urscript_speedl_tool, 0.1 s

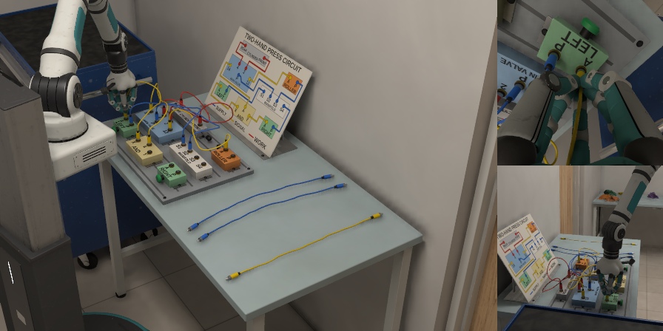R -426 1254 2251, 5 100 2, -20 -1 98, 3, tips 0 -11 146, 12 -4 146, 7 6 147, -4 6 150, -8 -4 150. Base. Camera 1346, 0 55 83, 100 0 0

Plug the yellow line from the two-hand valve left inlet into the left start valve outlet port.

speedl(in_tool([0.000, 0.000, 0.000, 0.00, 0.00, 0.00]), a=5)
rq_move(235)
set_thumb([0.000, 0.000, 0.000])
set_index([0.000, 0.000, 0.000])
set_middle([0.000, 0.000, 0.000])
set_ring([0.000, 0.000, 0.000])
set_little([0.000, 0.000, 0.000])
set_base([0.000, 0.000, 0.00])
